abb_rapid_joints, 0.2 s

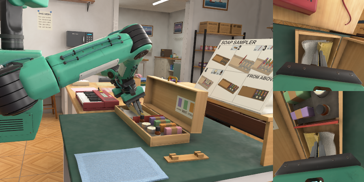R joints 113 -7 -118 84 -91 62 3, 613 148 61, 44 0 -90, -90 1 -44, 4. L joints 96 62 -98 114 70 -71 -34, 613 316 60, 44 -1 -90, 90 -1 44, 4. Torso joints 454. Base. Camera 153 -957 379, 36 92 -17, 93 -36 5
T_ROB_R: MoveAbsJ [113.1,-7.1,-117.6,84.4,-90.8,62.4,3.2], vmax, fine, tool0;
T_ROB_R: g_MoveTo 4.4;
T_ROB_L: MoveAbsJ [96.0,62.0,-98.1,114.2,69.9,-70.6,-34.3], vmax, fine, tool0;
T_ROB_L: g_MoveTo 4.2;
Set_torso [454.3];
Set_base [0.0,0.0,0.0];

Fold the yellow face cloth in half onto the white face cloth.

T_ROB_R: MoveAbsJ [113.2,-7.2,-117.9,86.4,-91.7,62.2,5.5], vmax, fine, tool0;
T_ROB_R: g_MoveTo 3.2;
T_ROB_L: MoveAbsJ [95.3,63.0,-98.3,116.1,68.7,-70.5,-33.3], vmax, fine, tool0;
T_ROB_L: g_MoveTo 2.3;
Set_base [-0.1,0.0,0.0];
